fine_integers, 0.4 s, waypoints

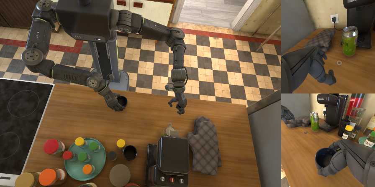R 464 243 66, -22 53 -82, 92 38 0, 60, tips 13 3 104, 18 76 105, 3 76 105, -11 73 102, -24 72 92. L 484 537 90, 31 -28 -91, -65 -76 1, 23, tips 13 -15 91, 14 -64 92, 5 -37 63, -8 -34 56, -18 -33 50. Camera 826 325 962, -43 2 -90, -10 99 7
46383,24270,6578,-14423,-21592,-4551,6045,1287,320,10449,1758,7619,10507,289,7631,10526,-1080,7291,10220,-2354,7231,9189,48406,53709,9045,27403,-10147,6007,2316,1312,-1466,9080,1357,-6404,9161,530,-3681,6250,-843,-3368,5568,-1790,-3283,5031

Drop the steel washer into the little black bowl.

49160,28452,10804,-13484,-22127,-4262,4586,1332,2007,10427,1696,6681,10525,319,7161,10525,-1046,6994,10215,-2359,7272,9190,53977,53486,1898,28702,-7360,6488,2291,1307,-1456,9080,1358,-6414,9165,532,-3682,6258,-845,-3367,5601,-1764,-3284,5073
